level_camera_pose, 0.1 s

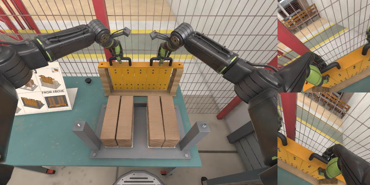R 117 404 565, -16 99 0, 1 0 100, 28, tips 15 24 124, 21 67 125, 4 67 125, -12 67 121, -28 71 109. L -100 393 571, 18 98 1, 0 1 -100, 28, tips 15 -24 124, 21 -67 125, 4 -67 125, -12 -67 122, -27 -72 109. Base. Head 0 50. Camera 678, 0 77 64, 100 0 0
R529601391484599500501500600028t500500500i500500500m500500500r500500500l500500500 L475598393518598501500501400028t500500500i500500500m500500500r500500500l500500500 B500500500 E500500

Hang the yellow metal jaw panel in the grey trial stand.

R529601391484599500501500600020t500504500i500495500m500495500r500495500l501494500 L475599393518598500500501400020t500496500i500505500m500505500r500506500l500505500
